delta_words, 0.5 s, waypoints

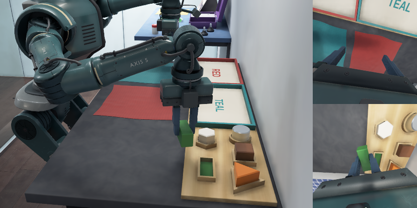R 62 386 675, -2 100 1, 99 1 14, 26. L 45 327 1096, 0 100 0, -13 0 -99, 110. Base. Camera 482, 0 43 90, 100 1 0

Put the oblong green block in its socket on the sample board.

R right 47 down 7 near 51 tipnear 1 cw 15 close 26 L right 0 B500500500
